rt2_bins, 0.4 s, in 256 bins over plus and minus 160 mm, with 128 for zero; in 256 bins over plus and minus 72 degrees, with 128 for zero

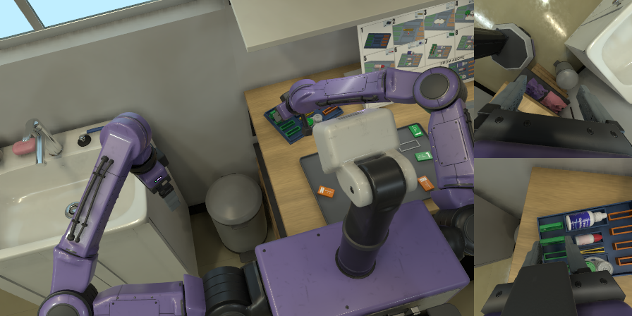R 649 -46 858, 52 16 -84, 31 -95 0, 44. L 340 340 1081, 0 0 -100, 86 50 0, 93. Base. Camera -155 168 1827, 58 -2 -82, -23 -96 -14

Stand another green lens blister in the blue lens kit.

0 128 128 127 129 128 128 145 128 128 128 128 128 128 3 128 128 128
